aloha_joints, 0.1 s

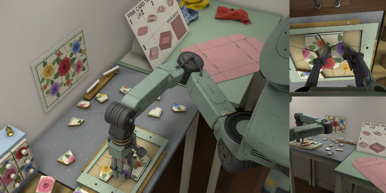R joints 45 98 -76 129 -75 96 -91, 564 125 41, 0 0 -100, 7 100 0, 55. Torso joints 569. Base. Camera 176 680 976, 36 -65 -67, -88 -48 -1
[0.789, 1.705, -1.335, 2.248, -1.314, 1.667, -1.583, 0.45, 0.569, 0.000, 0.000, 0.000]

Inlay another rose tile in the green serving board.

[0.789, 1.719, -1.312, 2.223, -1.291, 1.683, -1.593, 0.45, 0.569, 0.000, 0.000, 0.000]
